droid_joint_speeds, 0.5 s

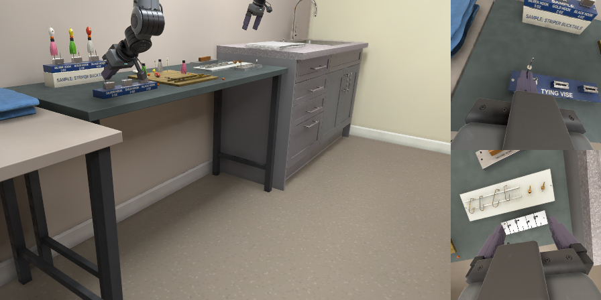R joints 35 92 -99 119 -6 -27 93, 257 -451 1043, 34 0 -94, 0 -100 0, 94. L joints -3 54 -111 47 70 -11 103, 161 569 898, 79 4 -61, 4 -100 0, 1. Torso joints 719. Base. Camera -908 1319 1099, 56 -75 -35, -80 -60 3

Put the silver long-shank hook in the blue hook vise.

[0.00, 0.00, 0.00, 0.00, 0.00, 0.00, 0.00, 0.00, 0.08, 0.08, -0.13, 0.16, 0.05, -0.07, -0.05, 1.00, 0.000, 0.000, 0.000, 0.000]
